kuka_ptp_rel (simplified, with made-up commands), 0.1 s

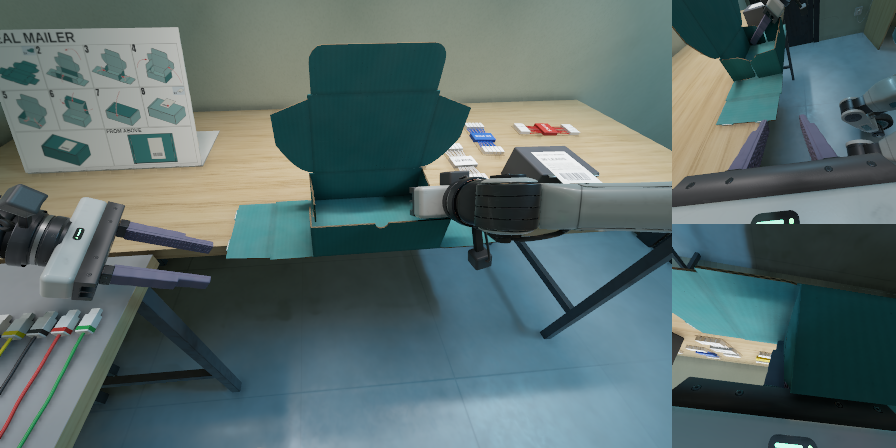R joints 99 48 -112 120 -148 61 -91, 584 -169 800, 79 8 -61, -10 99 0, 2. L joints 113 90 -124 119 -48 47 -72, 399 225 806, 25 -76 -60, -97 -24 -10, 56. Torso joints 189. Base. Head 1 46. Camera 149 2 1160, 70 1 -72, 2 -100 0

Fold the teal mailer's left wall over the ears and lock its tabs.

R: PTP_REL {A1 0.04, A2 0.00, A3 0.02, A4 0.11, A5 -0.03, A6 0.11, A7 0.04}
R: GRIP(0.1)
L: PTP_REL {A1 -2.13, A2 -0.98, A3 -1.21, A4 -0.37, A5 0.64, A6 -2.74, A7 -2.52}
